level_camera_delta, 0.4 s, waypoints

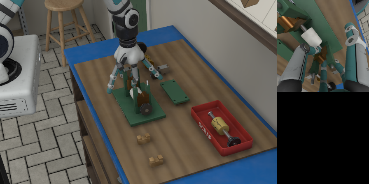R -79 902 1338, 0 100 -1, -35 1 94, 26, tips 0 -22 145, 91 -30 145, 9 18 144, -9 18 144, -100 -32 140. Base. Camera 986, -3 58 81, 100 6 0

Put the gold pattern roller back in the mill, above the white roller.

R500492501500500500499t500501501i500500500m500499500r501500500l500500500 B500500500
